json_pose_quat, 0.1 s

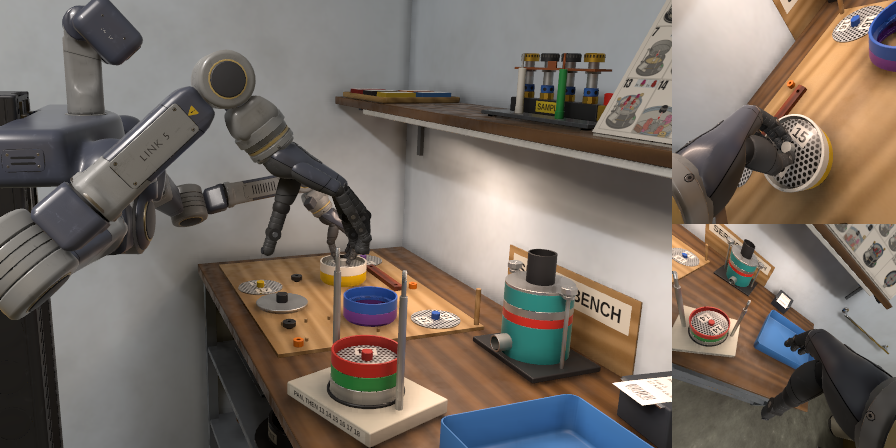R 339 -430 355, 0 0 -100, 100 0 0, 96, tips 15 -12 123, 21 106 124, 4 106 125, -13 107 122, -28 104 102. L 613 423 70, 0 1 -100, -97 26 0, 13, tips 15 -33 124, 21 -61 126, 4 -60 125, -13 -55 122, -28 -57 109. Base. Camera 152 -1256 589, 25 94 -24, 97 -25 2
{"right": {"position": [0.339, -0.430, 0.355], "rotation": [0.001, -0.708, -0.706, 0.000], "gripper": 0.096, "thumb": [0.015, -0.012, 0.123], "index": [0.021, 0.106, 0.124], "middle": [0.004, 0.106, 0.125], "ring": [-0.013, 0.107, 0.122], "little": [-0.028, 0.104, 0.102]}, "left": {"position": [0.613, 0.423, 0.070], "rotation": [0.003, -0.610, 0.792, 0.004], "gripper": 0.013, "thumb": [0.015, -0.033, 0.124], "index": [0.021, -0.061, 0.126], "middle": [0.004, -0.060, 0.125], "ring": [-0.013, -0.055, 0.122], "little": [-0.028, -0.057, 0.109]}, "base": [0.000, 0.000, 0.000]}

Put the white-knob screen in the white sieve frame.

{"left": {"position": [0.613, 0.423, 0.062], "rotation": [-0.006, -0.610, 0.792, -0.006], "gripper": 0.000, "thumb": [0.017, -0.040, 0.122], "index": [0.021, -0.055, 0.124], "middle": [0.004, -0.059, 0.124]}}
